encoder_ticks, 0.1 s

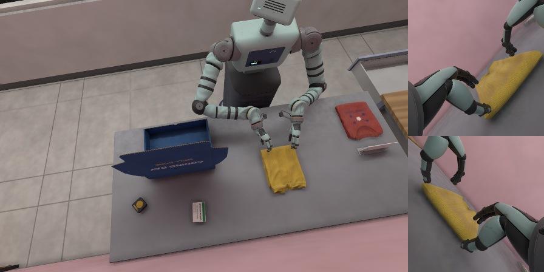R joints 59 43 -70 114 15 -76 104, 543 -46 848, 48 14 -86, 83 24 50, 52, tips 13 7 104, 18 71 106, 3 72 105. L joints 33 29 -34 116 14 -73 66, 552 89 866, 50 -11 -86, -84 18 -51, 52, tips 12 -7 105, 17 -72 105, 3 -71 106. Torso joints 206. Base. Camera 886 -379 1889, -40 0 -92, 12 99 -6
2719,2542,1256,3344,2216,1178,3234,52,13,7,104,18,71,106,3,72,105,2422,2374,1658,3371,2209,1213,2801,52,12,-7,105,17,-72,105,3,-71,106,206,0,0,2048

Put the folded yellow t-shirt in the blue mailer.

2723,2528,1254,3321,2210,1188,3231,52,13,8,104,18,71,106,3,71,105,2407,2367,1649,3364,2187,1218,2804,52,13,-7,105,17,-71,105,3,-71,106,206,0,0,2048
